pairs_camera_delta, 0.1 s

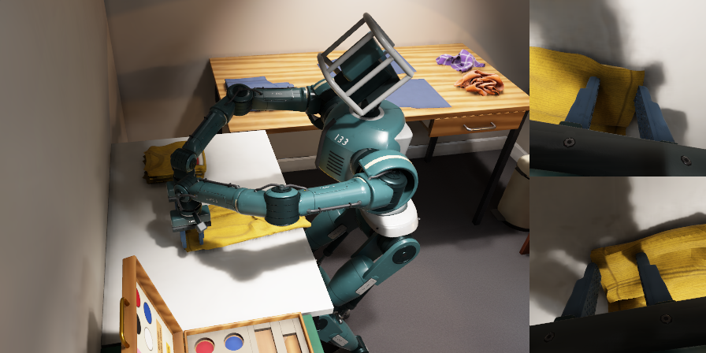R -250 116 1561, -5 79 61, 96 -13 26, 40. L -217 197 1464, -3 79 62, -96 15 -23, 40. Base. Camera 1100, 4 -78 -63

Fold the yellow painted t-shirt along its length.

R: position x=+0 y=+2 z=+2 | L: position x=+0 y=+2 z=+2 | base forward=+0 left=+0 turn_left=+0.0
